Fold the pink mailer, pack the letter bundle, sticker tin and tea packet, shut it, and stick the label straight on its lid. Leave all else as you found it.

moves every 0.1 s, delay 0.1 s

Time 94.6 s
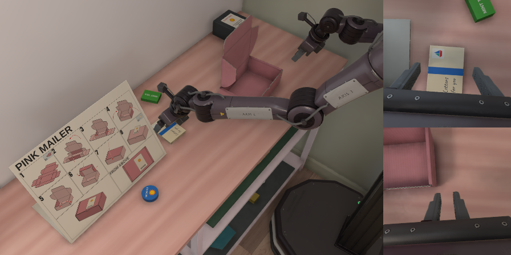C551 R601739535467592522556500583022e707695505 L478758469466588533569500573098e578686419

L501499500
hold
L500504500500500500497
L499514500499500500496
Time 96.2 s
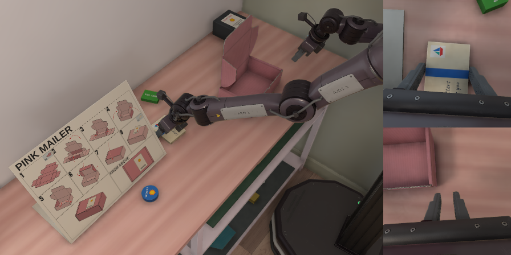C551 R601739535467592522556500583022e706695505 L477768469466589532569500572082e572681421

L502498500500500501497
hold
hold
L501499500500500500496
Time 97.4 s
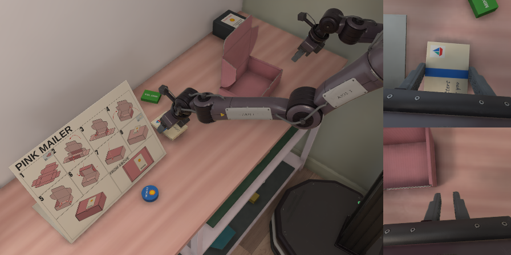C551 R600739535467592522556500583022e706695505 L480760469466588532569501572079e579687418

L559486507500498500500
L561488508501498500500
L560489508501498499500
L559489508500497499500
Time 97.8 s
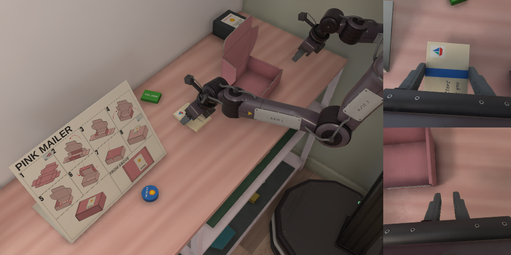C551 R601739535467592522556500583022e706695505 L503752472464588531567501575079e601697411

L560489508500497500500
L560488508500498500500
L557489511500498500500
L554491517500498500500
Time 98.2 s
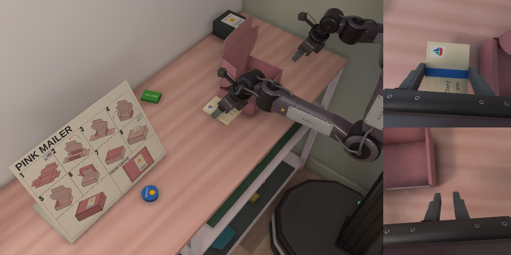C551 R601739535467592522556500583022e706695505 L529747475464588530563500577079e618699400

L548494527500498500500
L542497537500497499500
L532500544500497499500
L521500549500498500500
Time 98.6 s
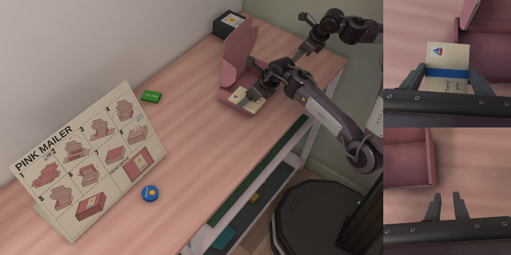C551 R601739535467592522556500583022e706695505 L551744487462588528560500580079e613697391

L507500553500498500500
L494500555500498500500
L492499539
L497498515
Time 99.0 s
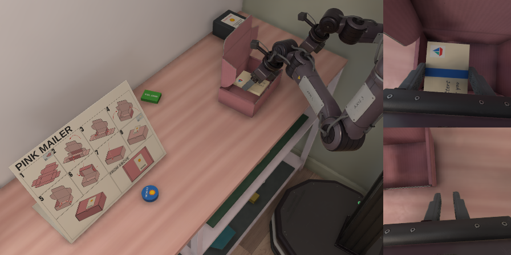C551 R601739535467592522556500583022e706695505 L554745510461589526557501582079e601697409

L501499501501500500500
hold
hold
L500499499
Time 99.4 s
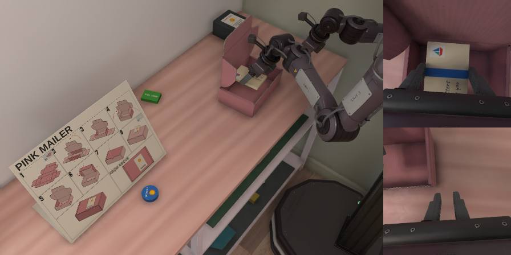C551 R601739535467592522556500583022e706695505 L553744514461588526557500582079e600697413

L500505499
L499521498
R501499499 L499535497
L500539498
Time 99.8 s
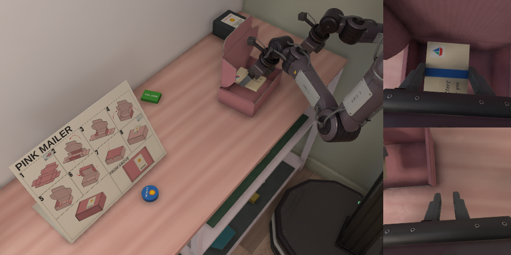C551 R601739535467592522556500583022e706695505 L553749514461588526557500582079e601697414

L500536498
L500528499
L501519499
L501508499
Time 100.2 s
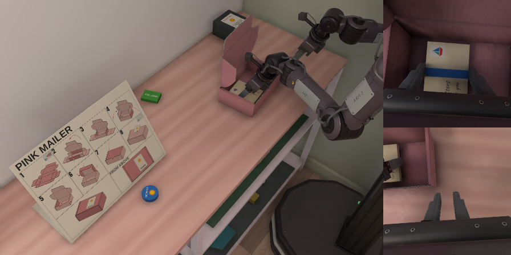C551 R601739535467592522556500583022e706695505 L552765513461588526557500582079e604697416

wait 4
L500499499
hold
hold
L500499499501500500512
hold
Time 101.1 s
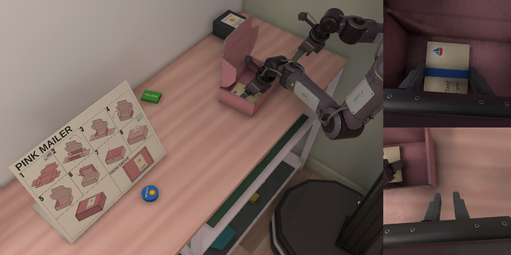C551 R601739535467592522556500583022e706695505 L552767513461588526557500582079e604697417

L500499499500500500500
hold
hold
hold
